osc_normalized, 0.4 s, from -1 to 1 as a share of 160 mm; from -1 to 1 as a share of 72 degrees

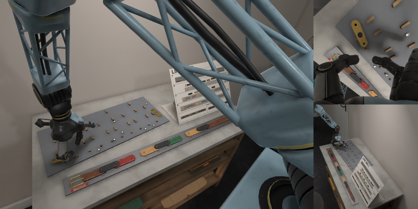R 694 215 61, 1 -3 -100, 70 -72 3, 33, tips 0 -29 158, 30 125 157, 0 27 160, -30 124 157. Camera 161 298 633, 57 -57 -59, -67 -74 6

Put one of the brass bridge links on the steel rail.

[0.150, 0.299, -0.129, 0.000, 0.000, 0.174, 0.57, 0.000, 0.000, 0.000, 0.000, 0.000, 0.000, 0.000, 0.000, 0.000, 0.000, 0.000, 0.000]
